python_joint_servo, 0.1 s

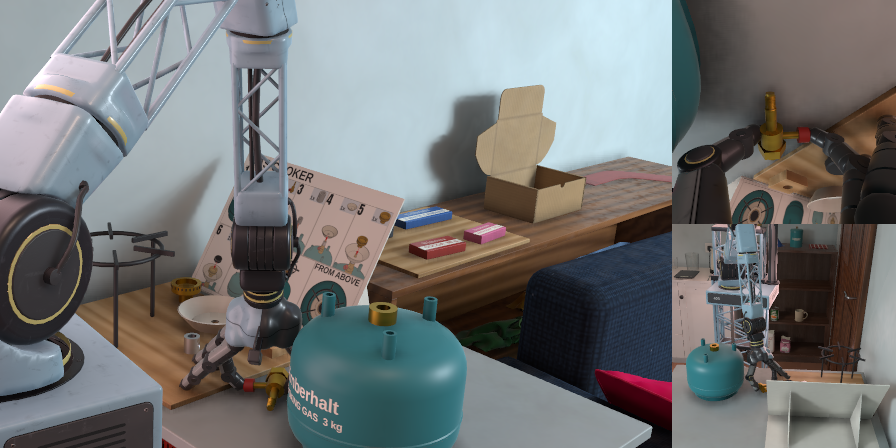R joints -24 45 4 124 -27 -7 -82, 580 298 754, 22 22 -95, -71 70 0, 61, tips 0 -41 176, 30 119 161, 0 43 178, -30 115 165. Torso joints 501. Camera -215 -838 1454, 60 74 -30, 79 -61 7
arm.servo_j([-0.422, 0.793, 0.061, 2.158, -0.475, -0.126, -1.425])
arm.gripper.move(0.061)
arm.move_thumb(0.000, -0.041, 0.176)
arm.move_index(0.030, 0.119, 0.161)
arm.move_middle(0.000, 0.043, 0.178)
arm.move_ring(-0.030, 0.115, 0.165)
torso.move(0.501)

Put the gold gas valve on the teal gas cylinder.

arm.servo_j([-0.422, 0.778, 0.063, 2.164, -0.475, -0.117, -1.423])
arm.gripper.move(0.046)
arm.move_thumb(0.000, -0.015, 0.169)
arm.move_index(0.030, 0.111, 0.167)
arm.move_middle(0.000, 0.004, 0.167)
arm.move_ring(-0.030, 0.110, 0.168)
